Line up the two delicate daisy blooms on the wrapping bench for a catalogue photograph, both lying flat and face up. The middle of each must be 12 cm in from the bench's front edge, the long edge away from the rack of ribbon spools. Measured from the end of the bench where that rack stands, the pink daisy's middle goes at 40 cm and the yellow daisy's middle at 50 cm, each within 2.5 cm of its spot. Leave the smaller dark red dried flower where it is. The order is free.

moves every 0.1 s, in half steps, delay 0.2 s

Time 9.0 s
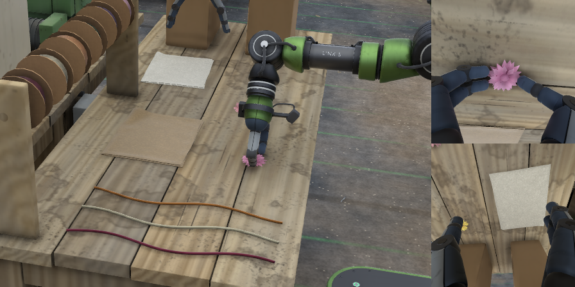C529 R497656697500600500402500519126t500425646i512574647m488574647e560568695 L531693588500600500481500402039t500529629i512473630m488472630e617622583

hold
hold
L504500501
hold
hold
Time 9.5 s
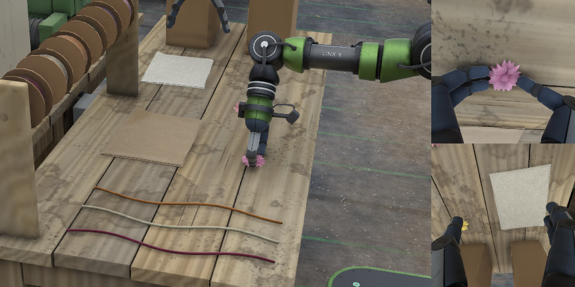C529 R497656697501600500402500519126t500425646i512574647m488574647e560568695 L531693588500600500481500402039t500529629i512473630m488472630e617622583

hold
Li500501500m500501500
L503502499t500499500
Lt500501500i500499500m500499500
L503500499t500503500i500498500m500498500
L503496499t500504500i500496500m500496500
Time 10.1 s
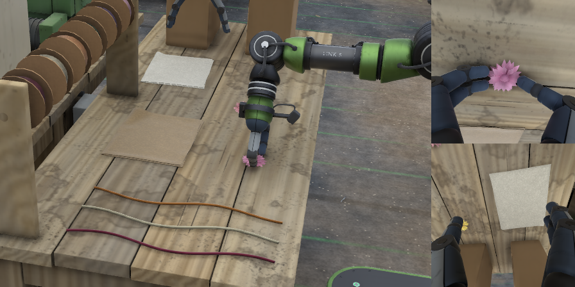C529 R497656697500600500402500519126t500425646i512574647m488574647e560568695 L532693588500600500481500402039t500528629i512473630m488472630e618622583

L500490500t500505503i500495502m500495503
L500482500t500507506i500494505m500494505
L501474503500502500500t500505505i500495505m500495505
L504468512500510500500
L505464528500522500500
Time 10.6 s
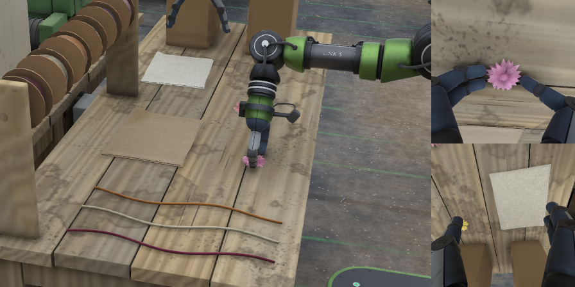C529 R497656697501600500402501519126t500425646i512574647m488574647e560568695 L532692588500600500481500402050t500534632i512467632m488467633e618622583

L509466554500534500500
L509470582500544500500
L513482608500550500500
L513490626500552500500
L515498634500552500500
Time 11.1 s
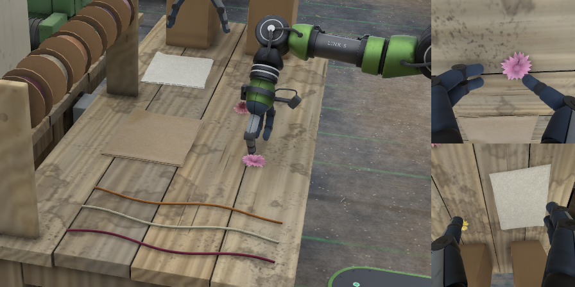C529 R497656697501600500402500519126t500425646i512574647m488574647e560568695 L532685595500600500465500406056t500537634i512464635m488464636e620622583

L515498637502552501500
L517500638503552499500
L517498638503552499500
L517498638501552498500
L515498637503552499500
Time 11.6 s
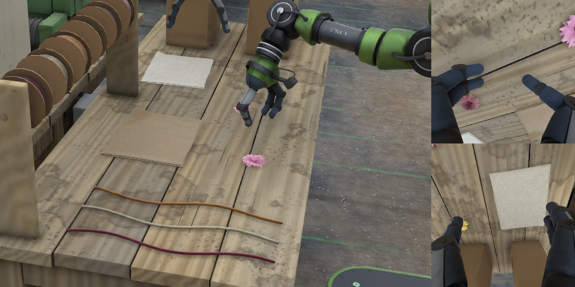C529 R497656697501600500402501519126t500425646i512574647m488574647e560568695 L535684623500600499432499427056t500537634i512464635m488464636e618622586

L515498637503552499500
L515498637503552499500
L518498636502552501500
L516498635502550501500
L516498635502550501500
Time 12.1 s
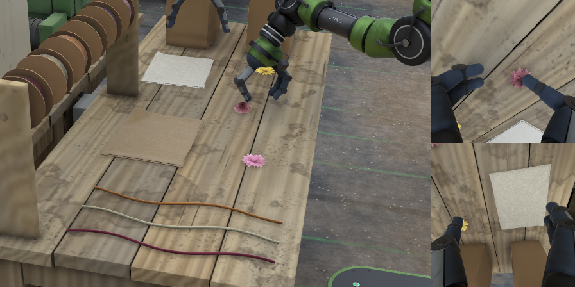C529 R497656697501600500402500519126t500425646i512574647m488574647e560568695 L538684653500600500409500458056t500537634i512464635m488464636e611620596

L515498637501550498500
L515498637501552498500
L515498637503552499500
L516498632502552501500
L515500627502552501500
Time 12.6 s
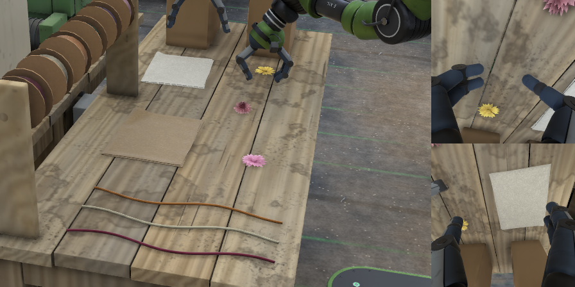C529 R497656697500600500402500519126t500425646i512574647m488574647e560569695 L541684683500600499400500495056t500537634i512464635m488464636e605615612

L513506608502552501500
L511514586503550499500
L507520553503538499500
L505522528503524499500
L503516509
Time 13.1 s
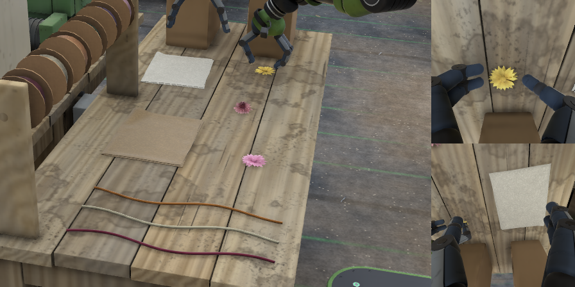C529 R497656697500600500402500519126t500425646i512574647m488574647e560569695 L544686709500600499406500534056t500537634i512464635m488464636e599605630

hold
hold
L501498498500500500500
hold
hold
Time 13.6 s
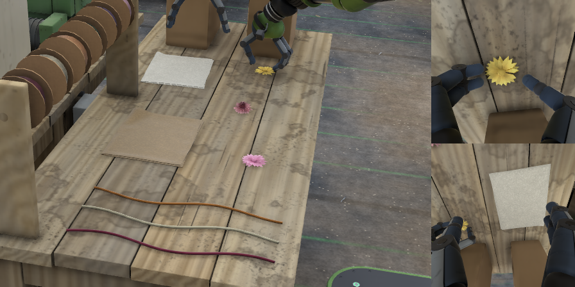C529 R497656697500600500402500519126t500425646i512574647m488574647e560569695 L544689713500600500410500543056t500537634i512464635m488464636e598602633

hold
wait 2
L502496494
hold
L502496494
hold
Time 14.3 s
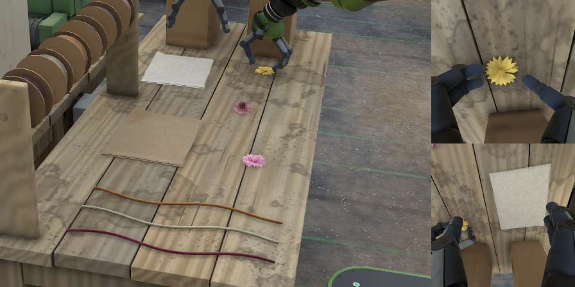C529 R497656697500600500402501519126t500425646i512574647m488574647e560569695 L544689713500600500410500544056t500537634i512464635m488464636e597602634

hold
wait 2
L504502498
L506506499
L506510499
L504512498
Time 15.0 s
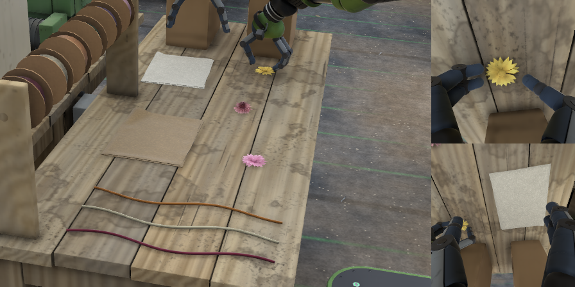C529 R497656697500600500402500519126t500425646i512574647m488574647e560568695 L544689713500600500410500543056t500537634i512464635m488464636e598602633

L503512499
L501512498
L501510498
L502512497
L502508497
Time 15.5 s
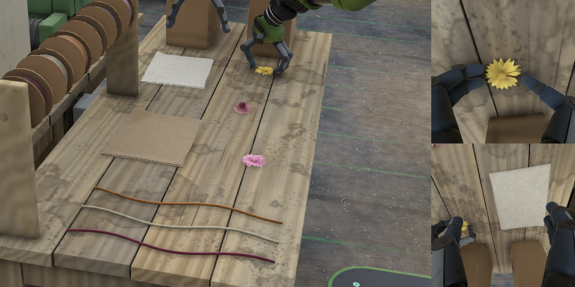C529 R497656697500600500402500519126t500425646i512574647m488574647e560569695 L544692713500600500410500544056t500537634i512464635m488464636e597600635

L502498497
Lt500501501
hold
L502498497
hold
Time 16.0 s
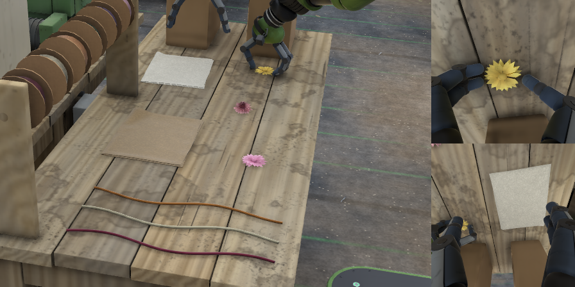C529 R497656697500600500402500519126t500425646i512574647m488574647e560569695 L544692713500600500410500543056t500537634i512464635m488464636e597600636

Lt500501501
Lt500496495i500504495m500505495
L502500497t500495495i500505495
L501502498i500505496m500505496
L501502498t500496498i500504499m500504499
Lt500496500i500505500m500505500
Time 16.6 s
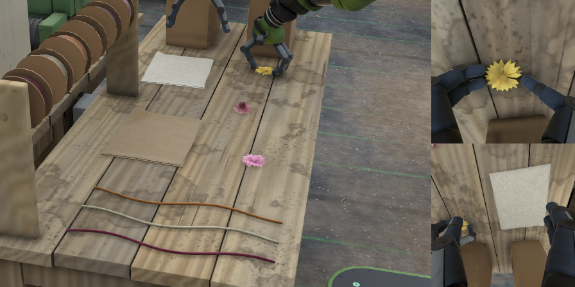C529 R497656697500600500402500519126t500425646i512574647m488574647e560569695 L544693713500600500410500543049t500534631i512468632m488468632e597600635

L502500497t500499500i500505500m500501500
Lt500498499i500501499m500501499
L502498497500502500500t500497498i500502498m500502498
L502496497i500501499m500502499
L502490497t500496499i500503499m500503499
